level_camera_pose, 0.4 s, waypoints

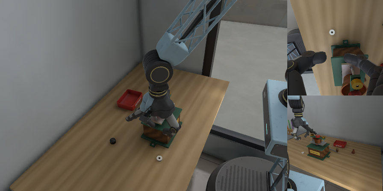R 22 608 535, 0 100 1, -80 0 60, 37, tips 0 -31 158, 30 125 157, 0 29 160, -30 123 158. Camera 767, -4 63 77, 100 6 0
R505652384500600501420500560037t500500500i500500500m500500500r500500500

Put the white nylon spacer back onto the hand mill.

R505681378500600500413500549037t500501500m500498500r500502498
